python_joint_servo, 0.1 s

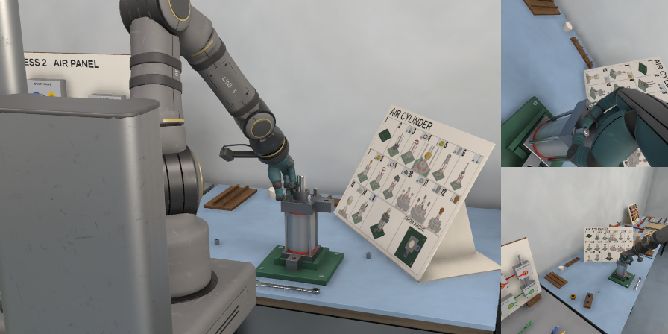R joints -38 18 -46 127 52 4 -52, 478 -56 947, -1 -17 -99, 100 -8 0, 2, tips 16 28 91, 15 48 92, 6 37 53. Torso joints 582. Base. Camera -850 -480 1414, 90 34 -27, 35 -94 -2
arm.servo_j([-0.662, 0.310, -0.800, 2.224, 0.913, 0.078, -0.908])
arm.gripper.move(0.002)
arm.move_thumb(0.016, 0.028, 0.091)
arm.move_index(0.015, 0.048, 0.092)
arm.move_middle(0.006, 0.037, 0.053)
torso.move(0.582)
base.move(0.000, 0.000, 0.000)

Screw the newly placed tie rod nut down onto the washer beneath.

arm.servo_j([-0.241, 0.234, -0.392, 2.224, 0.970, 0.063, -1.172])
arm.gripper.move(0.006)
arm.move_thumb(0.016, 0.025, 0.091)
arm.move_index(0.015, 0.052, 0.093)
arm.move_middle(0.006, 0.036, 0.053)
